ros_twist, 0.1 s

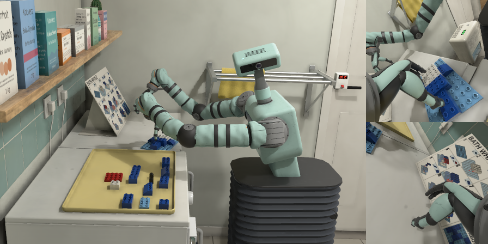R 640 -414 926, -1 0 -100, 86 51 -1, 64, tips 13 1 104, 18 78 105, 3 78 105. L 549 -94 906, -6 -1 -100, 34 94 -3, 54, tips 15 4 104, 12 -87 104, 5 -37 62. Base. Camera 497 1695 1527, -3 -95 -30, -100 2 4

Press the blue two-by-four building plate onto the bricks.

right_twist: {linear: {x: 0.000, y: 0.000, z: 0.000}, angular: {x: 0.00, y: 0.00, z: 0.00}}
right_gripper: {position: 0.064}
right_thumb: {thumb_x: 0.000, thumb_y: 0.000, thumb_z: 0.000}
right_index: {index_x: 0.000, index_y: 0.000, index_z: 0.000}
right_middle: {middle_x: 0.000, middle_y: 0.000, middle_z: 0.000}
left_twist: {linear: {x: 0.000, y: 0.000, z: 0.000}, angular: {x: 0.00, y: 0.00, z: 0.00}}
left_gripper: {position: 0.060}
left_thumb: {thumb_x: -0.015, thumb_y: -0.004, thumb_z: 0.004}
left_index: {index_x: 0.000, index_y: 0.000, index_z: 0.000}
left_middle: {middle_x: 0.000, middle_y: 0.000, middle_z: 0.000}
cmd_vel: {linear: {x: 0.000, y: 0.000}, angular: {z: 0.00}}
